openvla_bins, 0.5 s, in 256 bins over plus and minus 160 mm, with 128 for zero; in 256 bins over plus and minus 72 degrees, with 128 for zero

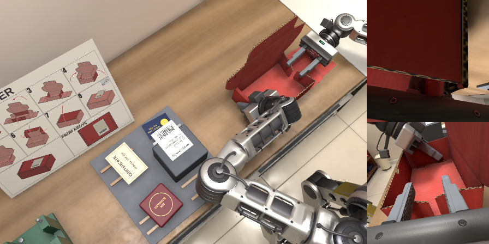R 355 -170 1145, -75 66 -8, -64 -69 33, 43. L 188 -58 1142, -40 -14 90, -77 59 -25, 9. Camera 1059, 1 -39 -92

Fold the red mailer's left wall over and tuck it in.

128 128 128 128 128 128 101 128 130 132 128 128 128 18
